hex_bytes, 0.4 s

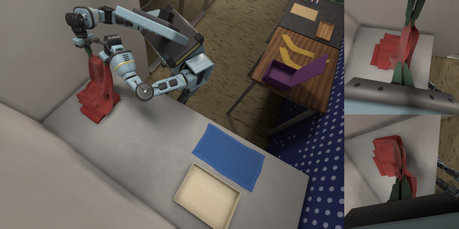R -507 778 791, 3 97 -23, 53 18 83, 3. L -390 769 718, -49 87 12, 54 19 82, 4. Base. Camera 1907, 3 90 43, 100 -4 0

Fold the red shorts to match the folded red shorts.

7B27B961E8278007F8F6C8D77AC65A80D80F805FFF800800800
